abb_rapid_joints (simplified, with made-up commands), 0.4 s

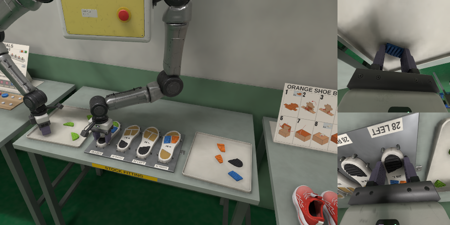R joints 4 3 -110 87 3 -82 -55, -47 75 43, 0 1 -100, 26 97 1, 46. L joints 19 61 -119 101 -10 -39 61, 24 380 20, 0 0 -100, -78 -63 0, 40. Torso joints 628. Base. Camera -895 -210 767, 83 -2 -55, 1 -100 5
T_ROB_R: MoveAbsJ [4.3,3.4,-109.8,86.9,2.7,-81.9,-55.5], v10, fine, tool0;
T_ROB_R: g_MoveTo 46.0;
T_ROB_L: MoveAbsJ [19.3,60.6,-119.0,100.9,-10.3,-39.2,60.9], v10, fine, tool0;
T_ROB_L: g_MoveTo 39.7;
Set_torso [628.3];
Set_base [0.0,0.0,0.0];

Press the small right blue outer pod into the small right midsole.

T_ROB_R: MoveAbsJ [4.3,4.0,-109.6,89.7,2.6,-84.2,-55.1], v30, fine, tool0;
T_ROB_R: g_MoveTo 64.0;
T_ROB_L: MoveAbsJ [19.9,62.4,-119.1,104.1,-10.0,-40.6,59.7], v40, fine, tool0;
T_ROB_L: g_MoveTo 29.1;
Set_base [0.0,-0.1,0.0];
